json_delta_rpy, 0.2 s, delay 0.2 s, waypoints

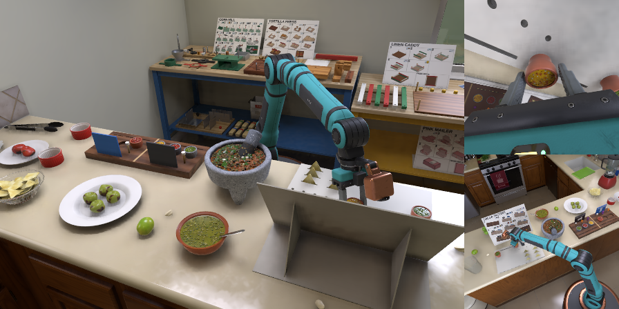R 504 701 48, 14 27 -95, -88 47 0, 58. Base. Camera 1301 983 738, -60 -59 -54, -68 73 -5

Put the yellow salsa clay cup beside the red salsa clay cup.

{"arm": {"position": {"x": 0.9, "y": 0.1, "z": 3.2}, "rotation": {"roll": -0.1, "pitch": 0.0, "yaw": 0.0}, "grip": 0.37}, "base": {"forward": 0.0, "left": -0.1, "turn_left": 0.0}}
